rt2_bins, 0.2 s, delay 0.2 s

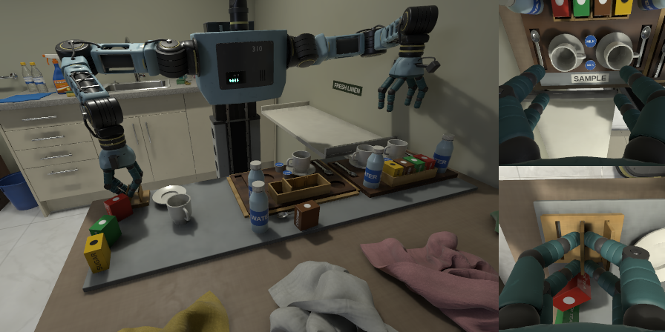R 310 -421 55, 0 -1 -100, 1 100 -1, 0, tips 19 -7 130, 19 8 130, -19 8 130, -19 -7 130. L 390 397 223, 0 0 -100, -5 -100 0, 79, tips 19 48 131, 19 -47 132, -19 -48 131, -19 48 131. Base. Camera 984 -259 420, -86 25 -45, 30 95 -4

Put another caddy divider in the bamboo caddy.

0 128 128 137 128 128 128 254 128 128 128 128 128 128 128 128 128 128 128 128 128 128 128 128 128 128 74 128 128 128 128 128 128 128 128 128 128 128 128 128 128 128
